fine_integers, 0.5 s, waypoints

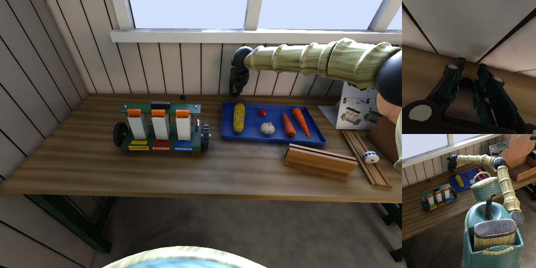R 965 184 48, 47 17 -86, 32 -95 -1, 24. Base. Camera 128 31 495, 69 28 -67, 38 -93 0
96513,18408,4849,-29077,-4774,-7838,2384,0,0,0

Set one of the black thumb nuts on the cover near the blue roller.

84669,15210,14664,-29017,-4838,-7961,1414,-6,1,-3
